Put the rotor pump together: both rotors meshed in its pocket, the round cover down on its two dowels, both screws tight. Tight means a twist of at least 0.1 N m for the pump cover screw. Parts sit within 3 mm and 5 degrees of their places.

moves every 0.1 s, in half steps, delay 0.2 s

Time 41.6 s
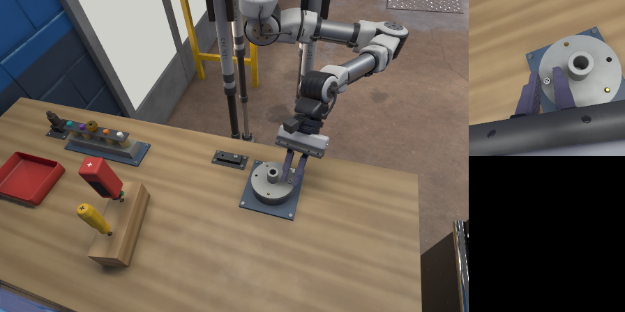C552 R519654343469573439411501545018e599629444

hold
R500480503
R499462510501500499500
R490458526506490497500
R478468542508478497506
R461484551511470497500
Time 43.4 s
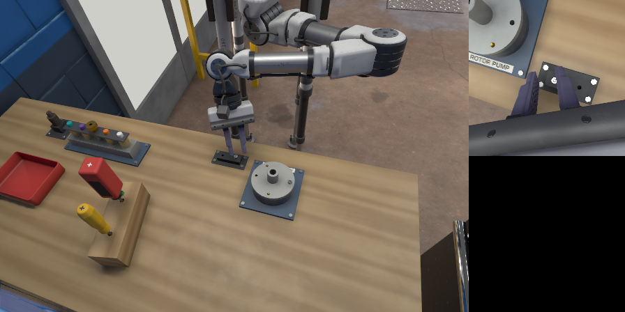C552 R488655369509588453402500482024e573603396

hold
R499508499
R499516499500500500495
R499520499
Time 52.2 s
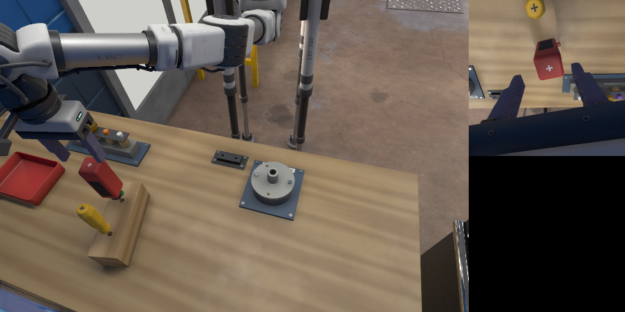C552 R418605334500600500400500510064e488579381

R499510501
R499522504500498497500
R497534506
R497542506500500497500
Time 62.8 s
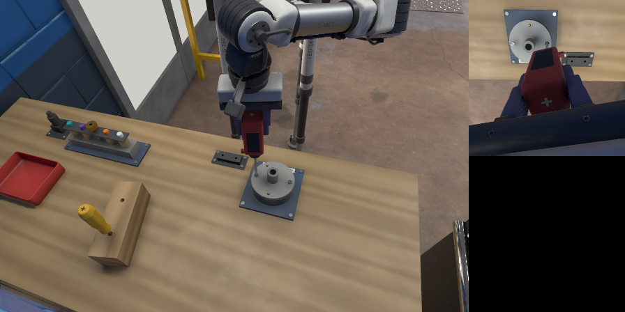C552 R500614351500600499400501507042e571584401

R527412495
R557404487
R578464477e518484530
R581512471e529494537
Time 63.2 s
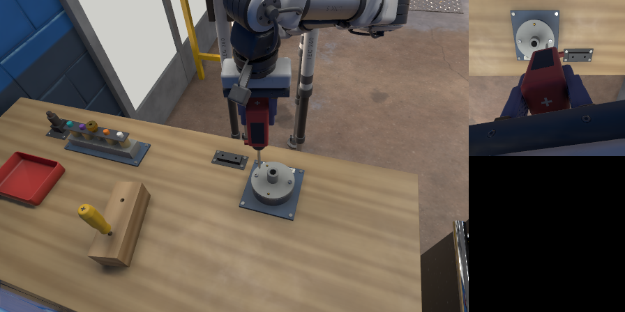C552 R502605350499600500400500509042e570580402

R567532480e530508530
R539536490e523518516
R517536494e516520506
R506524497e507512501
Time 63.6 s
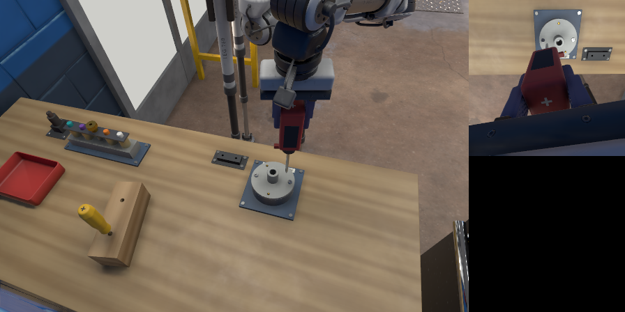C552 R519604345500600499400500509042e575579408

Re503506500
R499498501
hold
hold
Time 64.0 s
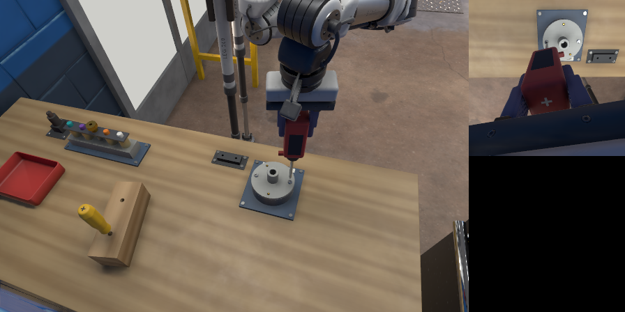C552 R520609345500600499400500509042e577582409

hold
R500504500
R501510499
R501512499
R500510500
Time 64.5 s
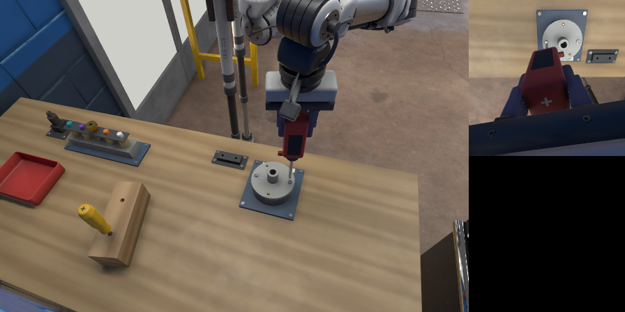C552 R520609345500600499400500509042e577582409

hold
hold
hold
R501502501
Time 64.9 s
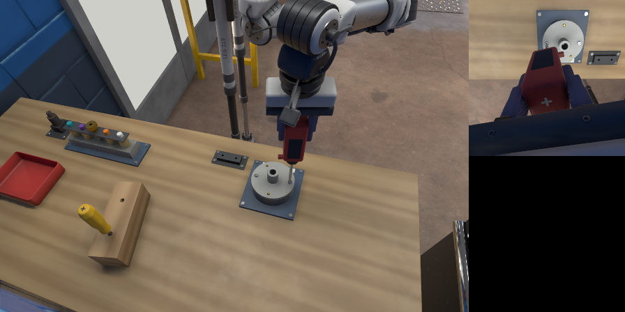C552 R520612344500600499400500509042e577583409

R501506501
R500510500
R500512500
R499514499
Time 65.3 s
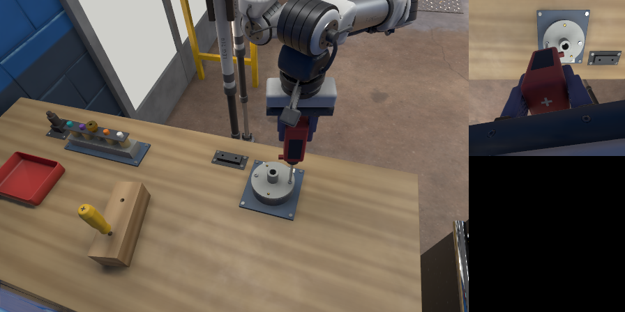C552 R520612344500600499400500509042e578584409

R499512499
hold
hold
hold
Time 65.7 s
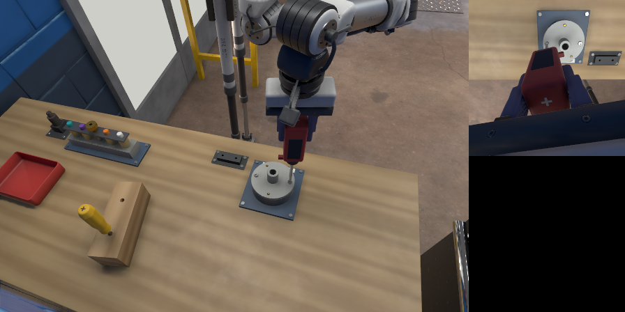C552 R520612344500600499400501509042e578583409

hold
hold
R500512500
R500512500
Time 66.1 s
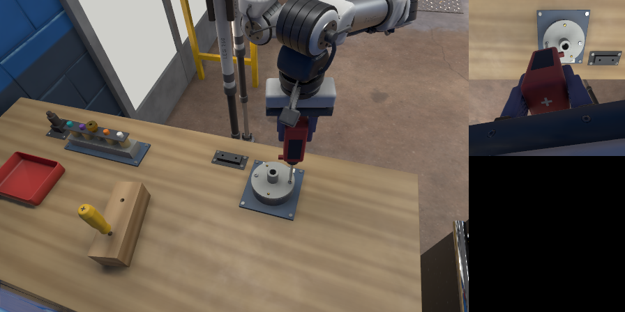C552 R520612344501600499400501509042e578584409

hold
hold
hold
R499512499
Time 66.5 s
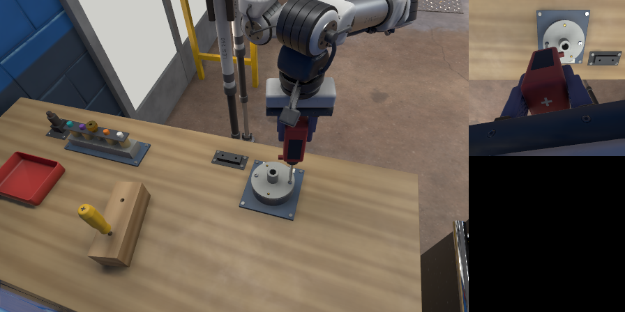C552 R520613345500600499400500509042e578584409

hold
hold
hold
R501512499
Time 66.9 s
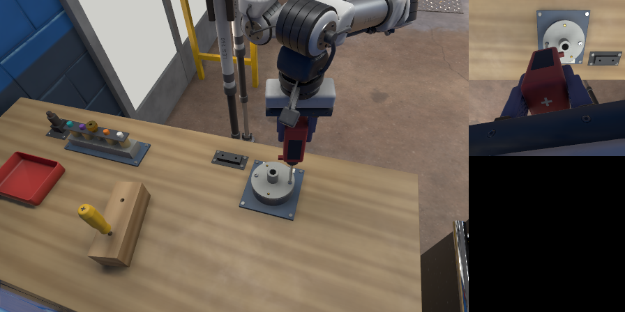C552 R520613345500600499400501509042e578584409

hold
hold
R499512499
hold
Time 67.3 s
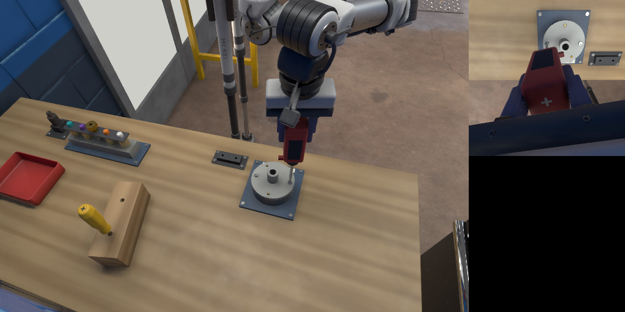C552 R520613344500600499400500509042e578584409

hold
R500512500
hold
hold
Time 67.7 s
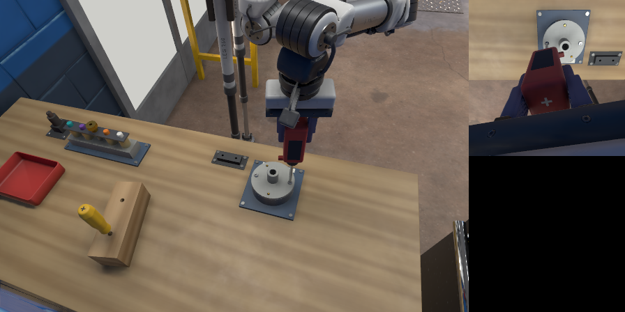C552 R520613345501600499400501509042e578584409

R500512497
hold
hold
R500514500
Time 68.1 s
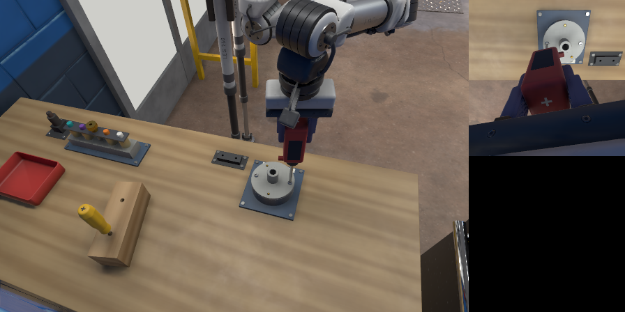C552 R520613345501600499400501509042e578584409

R500512500
hold
hold
hold
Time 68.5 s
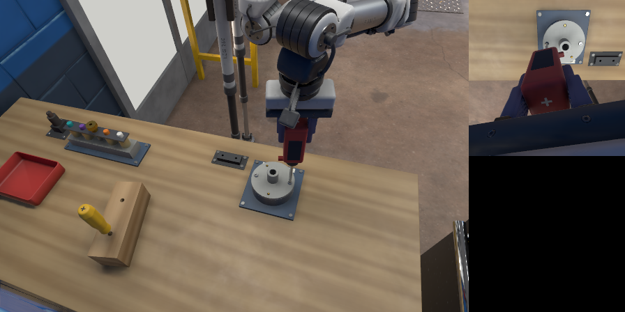C552 R520613345500600499400501509042e578584409

hold
hold
R500512500
hold
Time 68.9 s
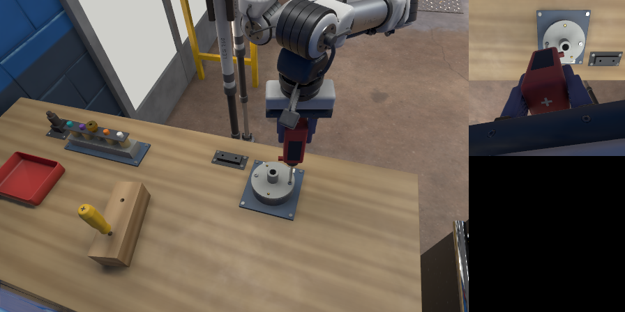C552 R520614345500600499400501508042e578584409

hold
hold
R499514499
hold
